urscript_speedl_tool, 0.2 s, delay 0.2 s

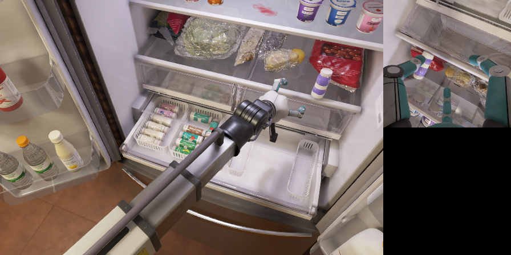R 275 678 625, 59 47 65, -75 2 66, 96, tips 0 -56 147, 49 28 147, -49 28 147. Camera 1001, -3 79 61, 100 3 0

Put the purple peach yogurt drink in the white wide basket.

speedl(in_tool([-0.065, -0.061, 0.030, 0.05, -0.19, 0.11]), a=5)
rq_move(82)
set_thumb([0.000, 0.000, 0.000])
set_index([0.000, 0.000, 0.000])
set_middle([0.000, 0.000, 0.000])
